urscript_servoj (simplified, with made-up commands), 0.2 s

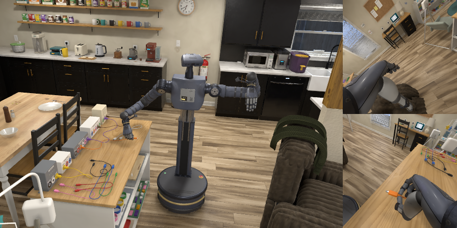R joints -37 34 37 105 82 -66 -30, 296 -438 34, -6 35 -93, 99 15 -1, 0, tips 18 36 106, 19 54 107, 7 44 68, -10 41 60, -22 40 54. L joints 8 89 34 111 91 -95 20, 410 452 472, 0 0 -100, -100 0 0, 96, tips 15 12 123, 21 -106 124, 4 -106 125, -13 -107 122, -28 -104 102. Torso joints 800. Base. Camera 2227 91 1198, -90 -10 -42, -12 99 4
right: servoj([-0.6486, 0.5900, 0.6453, 1.8316, 1.4316, -1.1467, -0.5267])
right: rq_move(255)
right: set_thumb([0.018, 0.036, 0.106])
right: set_index([0.019, 0.054, 0.107])
right: set_middle([0.007, 0.044, 0.068])
right: set_ring([-0.010, 0.041, 0.060])
right: set_little([-0.022, 0.040, 0.054])
left: servoj([0.1398, 1.5499, 0.5953, 1.9352, 1.5856, -1.6608, 0.3538])
left: rq_move(0)
left: set_thumb([0.015, 0.012, 0.123])
left: set_index([0.021, -0.106, 0.124])
left: set_middle([0.004, -0.106, 0.125])
left: set_ring([-0.013, -0.107, 0.122])
left: set_little([-0.028, -0.104, 0.102])
set_torso([0.800])
set_base([0.000, 0.000, 0.0000])

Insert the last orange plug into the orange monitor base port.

right: servoj([-0.6500, 0.5913, 0.6487, 1.8310, 1.4349, -1.1492, -0.5281])
right: set_thumb([0.018, 0.038, 0.104])
right: set_index([0.019, 0.051, 0.106])
right: set_middle([0.007, 0.044, 0.067])
right: set_ring([-0.010, 0.041, 0.059])
right: set_little([-0.021, 0.040, 0.055])
set_base([0.000, 0.000, -0.0001])
